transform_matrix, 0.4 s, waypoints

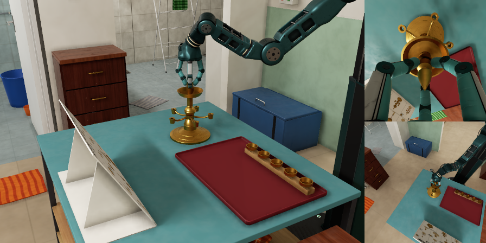R 633 -49 231, 0 1 -100, -79 62 1, 24, tips 0 -21 152, 18 10 152, -18 10 152. Base. Camera 809 1338 677, -9 -91 -40, -99 11 -1
matrix: -0.616 -0.787 -0.001 0.633 -0.787 0.616 0.009 -0.049 -0.007 0.006 -1.000 0.231; gripper: 0.024; thumb: 0.000 -0.021 0.152; index: 0.018 0.010 0.152; middle: -0.018 0.010 0.152
base: 0.000 0.000 0.000

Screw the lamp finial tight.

matrix: -1.000 0.015 0.006 0.633 0.015 1.000 -0.001 -0.049 -0.006 -0.001 -1.000 0.231; gripper: 0.006; thumb: 0.000 -0.005 0.145; index: -0.001 -0.001 0.141; middle: 0.000 0.000 0.142
